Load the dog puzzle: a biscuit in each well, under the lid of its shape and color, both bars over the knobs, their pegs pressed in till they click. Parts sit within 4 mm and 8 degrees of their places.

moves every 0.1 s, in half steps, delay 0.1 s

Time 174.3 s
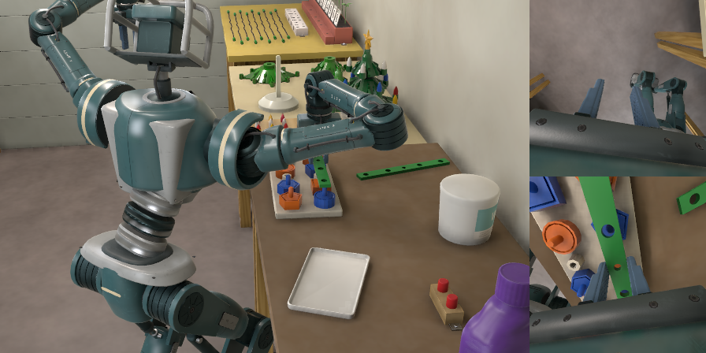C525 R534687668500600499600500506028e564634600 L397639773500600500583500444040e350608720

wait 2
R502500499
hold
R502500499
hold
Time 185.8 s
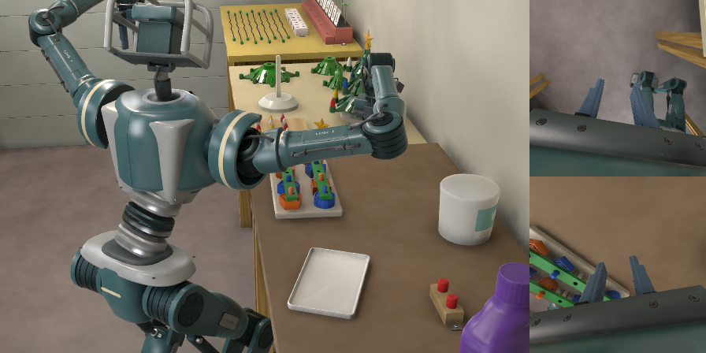C525 R571675663500600499583500444035e563636592 L397639773500600500583499444040e350608720

R542490400500530500500
R542490405499528498500
R530492434497520499500
R518496466498510501500
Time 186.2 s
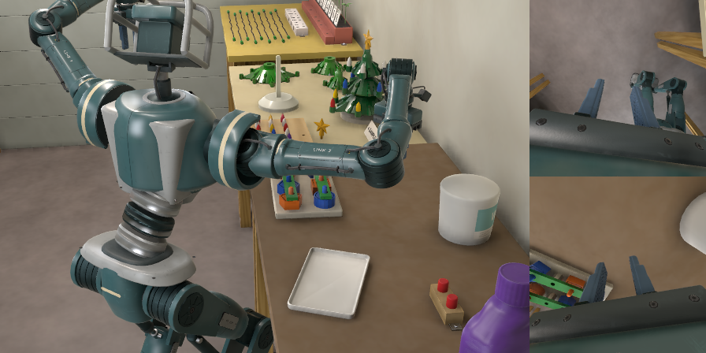C525 R580672643500600500570500428035e559645578 L397639773500600500583499444040e350608720

R512498484498506501500
R510498485500504500500
R511498483499504498500
R511498483499506498500
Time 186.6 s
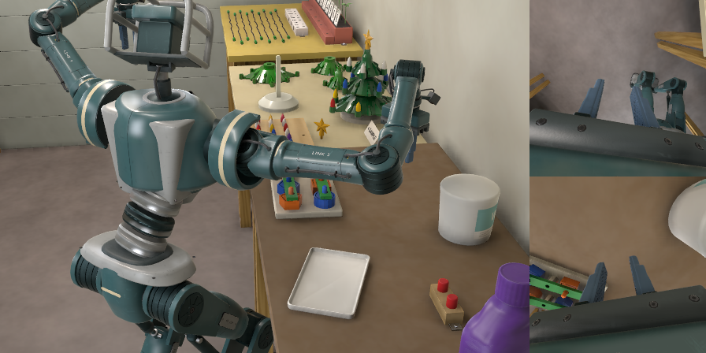C525 R583672639499600500566500425035e558648575 L397639773500600500583499444040e350608720

R510498485500506500500
R510498485500504500500
R512498484500504500500
R512498484500506500500
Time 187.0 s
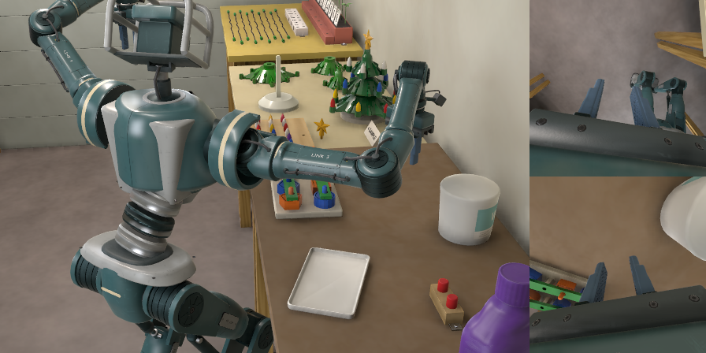C525 R585671636500600499564500423035e558649574 L397639773500600500583500444040e350608720

R512498484500506500500e495502496
R524498481500506500500e496500497
R534498479500506500500e497498499
R526500484e498500501
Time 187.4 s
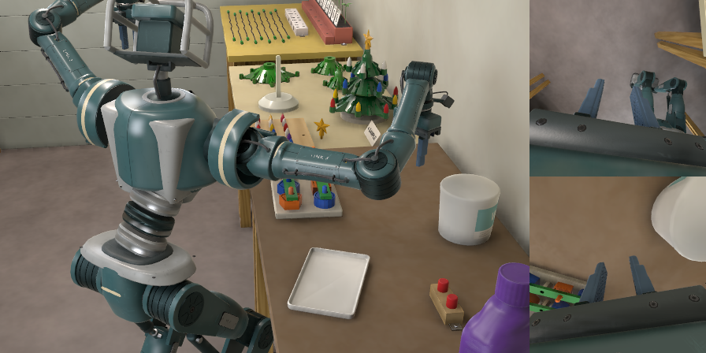C525 R589671632500600500560500420035e557649573 L397639773500600500583500444040e350608720

R511500494e498500501
Re498500501
Re498498501
Re498498501
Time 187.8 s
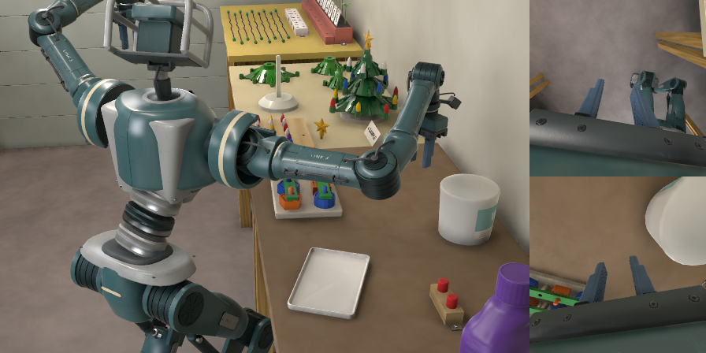C525 R591671631500600500559500420035e557649573 L397639773500600500583499444040e350608720

R500500500500502500500e498500501
Re498500501
Re498498501
Re498498501
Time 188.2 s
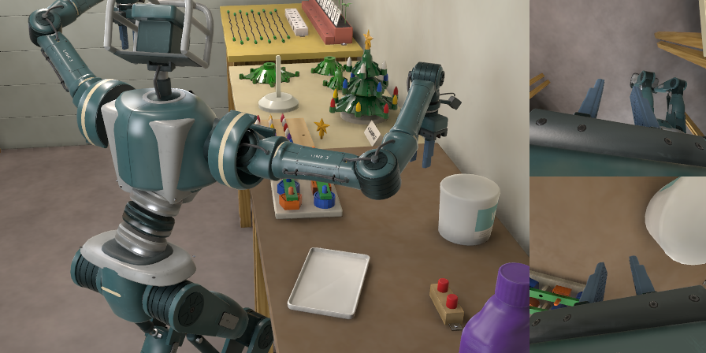C525 R591671631500600500559500419035e557649573 L397639773500600500583499444040e350608720

Re498500501
Re498500501
Re498498501
hold
